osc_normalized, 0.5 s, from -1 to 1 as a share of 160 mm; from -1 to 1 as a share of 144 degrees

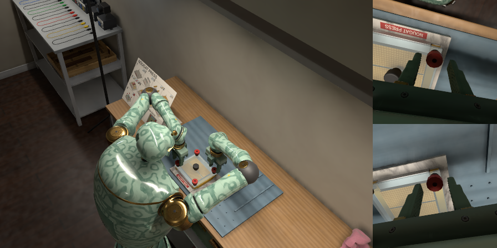R 448 -37 974, 0 0 -100, 1 -100 0, 44. L 322 110 973, 0 0 -100, -1 100 0, 47. Base. Camera -317 -775 2354, 43 55 -71, 80 -59 2

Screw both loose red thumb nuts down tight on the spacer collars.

[-0.208, -0.086, 0.118, 0.001, -0.001, 0.239, 0.20, 0.200, 0.086, 0.168, 0.000, -0.001, 0.240, 0.15, 0.000, 0.000, 0.000]
